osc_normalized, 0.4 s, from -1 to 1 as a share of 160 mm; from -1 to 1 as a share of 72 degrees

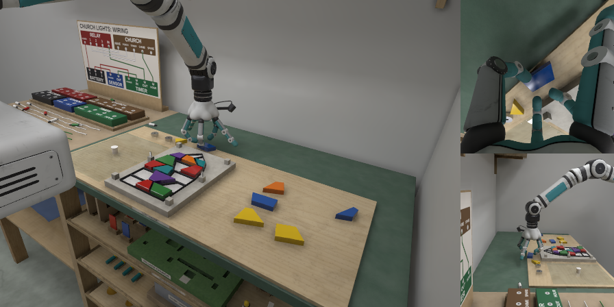R 726 151 33, -1 -4 -100, -100 10 0, 42, tips 0 -29 133, 111 -36 131, 17 23 132, -17 23 133, -113 -36 129. Base. Camera 20 -423 438, 75 49 -44, 57 -82 5

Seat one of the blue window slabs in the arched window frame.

[0.004, -0.002, -0.077, 0.000, 0.000, 0.000, 0.47, 0.000, 0.000, 0.000, 0.000, 0.000, 0.000, 0.000, 0.000, 0.000, 0.000, 0.000, 0.000, 0.000, 0.000, 0.000, 0.000, 0.000, 0.000]
